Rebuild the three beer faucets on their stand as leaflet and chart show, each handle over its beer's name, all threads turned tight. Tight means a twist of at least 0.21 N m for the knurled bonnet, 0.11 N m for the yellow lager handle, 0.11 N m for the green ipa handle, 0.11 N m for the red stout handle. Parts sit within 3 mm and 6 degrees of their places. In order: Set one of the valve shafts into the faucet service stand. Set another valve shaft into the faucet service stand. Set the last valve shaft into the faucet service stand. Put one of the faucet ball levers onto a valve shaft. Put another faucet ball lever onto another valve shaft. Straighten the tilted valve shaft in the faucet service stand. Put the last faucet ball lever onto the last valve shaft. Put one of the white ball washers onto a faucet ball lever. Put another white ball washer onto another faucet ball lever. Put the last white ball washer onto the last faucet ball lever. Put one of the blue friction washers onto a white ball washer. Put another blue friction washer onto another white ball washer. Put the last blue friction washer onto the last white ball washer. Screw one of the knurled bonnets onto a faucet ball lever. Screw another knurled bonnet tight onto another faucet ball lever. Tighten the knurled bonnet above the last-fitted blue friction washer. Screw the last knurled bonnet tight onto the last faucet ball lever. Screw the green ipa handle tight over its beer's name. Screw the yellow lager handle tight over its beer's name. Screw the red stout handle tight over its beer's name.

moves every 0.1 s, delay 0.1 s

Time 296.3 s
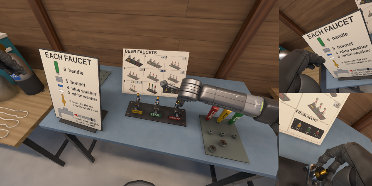C546 R553625351501600499547500588003t508537621i531563625m505548619r490543556l478542551e613577295 L419550303500600500517500401096t515512623i521394624m504394625r487393622l472396602e367552254 E491545

R494497502500487501500t502500500i502500500m500501500
R494498502500471501500t502500500i503501500m500502500
R494498501500456501500t503499499i502502499m500503500e523481476
R494498501500448501500t502499499i502502499m500504501
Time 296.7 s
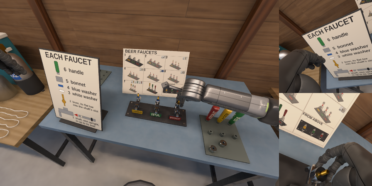C546 R553625351500600499531501595006t507534622i533564625m505547618r490542556l478542551e616575292 L419550303500600500517500401096t515512623i521394624m504394625r487393622l472396602e367552254 E491545

R494497501500451501500t504494501i498504500m500515505r500499502l500499501
R494497501501468501500t505490502i493505500m500523508r500499506l501498505
R494498501501485501500t505494503i490502500m501525510r500499506l501498508
Rt503503502i492498500m502506506r500499507l501499507
